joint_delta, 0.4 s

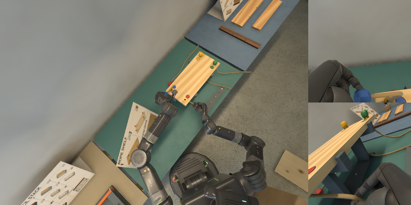R joints 20 40 -39 113 -21 -62 141, 548 -227 942, 81 42 -42, 48 -88 4, 0, tips 16 39 124, 18 49 125, 6 45 63, -10 42 57, -21 40 52. L joints 92 7 -82 69 46 -75 111, 656 -53 1111, 32 -46 -83, -82 -57 0, 14, tips 14 -27 125, 15 -65 125, 7 -45 62, -10 -43 56, -22 -42 51. Torso joints 330. Base. Camera 261 65 2162, 34 -2 -94, -42 -90 -13

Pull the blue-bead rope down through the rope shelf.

R513631507525680564423500t502523490i504478489m500500500r499500500l500501499 L491455490432495519484487t502477493i504523492m500500500r500501500l501501501 B500500500
